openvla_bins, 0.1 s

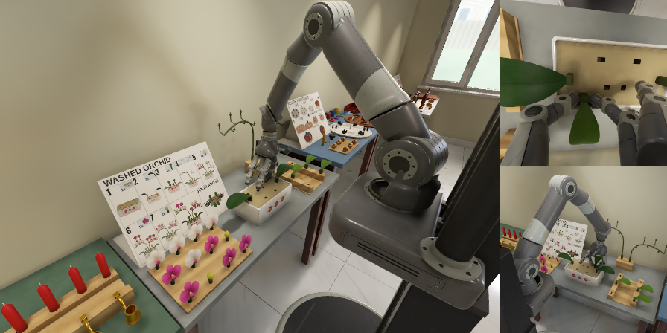R 75 43 1063, -3 93 37, -63 27 -73, 18, tips 0 -21 175, 30 98 175, 0 21 178, -30 98 175. Base. Camera 642, 3 -88 -48

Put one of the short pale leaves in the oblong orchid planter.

128 123 125 128 128 128 58 128 128 128 128 131 126 128 128 128 128 131 126 128 128 128
